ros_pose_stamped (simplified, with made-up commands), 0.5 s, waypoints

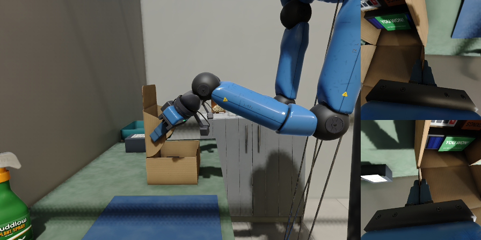R 590 -114 158, 74 16 -65, -21 98 0, 6. L 613 115 162, 70 -30 -65, 40 92 0, 6. Base. Camera 479 854 329, 8 -98 -16, -100 -7 -6
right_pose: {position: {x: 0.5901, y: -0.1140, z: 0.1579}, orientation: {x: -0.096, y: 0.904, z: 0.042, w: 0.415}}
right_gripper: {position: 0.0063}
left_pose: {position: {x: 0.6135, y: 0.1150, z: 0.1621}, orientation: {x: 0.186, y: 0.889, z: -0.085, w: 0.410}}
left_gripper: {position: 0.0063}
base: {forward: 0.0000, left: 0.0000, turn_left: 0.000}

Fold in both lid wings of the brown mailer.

right_pose: {position: {x: 0.5824, y: -0.0980, z: 0.1506}, orientation: {x: 0.049, y: 0.881, z: -0.026, w: 0.470}}
right_gripper: {position: 0.0000}
left_pose: {position: {x: 0.6008, y: 0.0995, z: 0.1536}, orientation: {x: 0.038, y: 0.883, z: -0.021, w: 0.468}}
left_gripper: {position: 0.0000}
base: {forward: -0.0001, left: -0.0001, turn_left: 0.000}
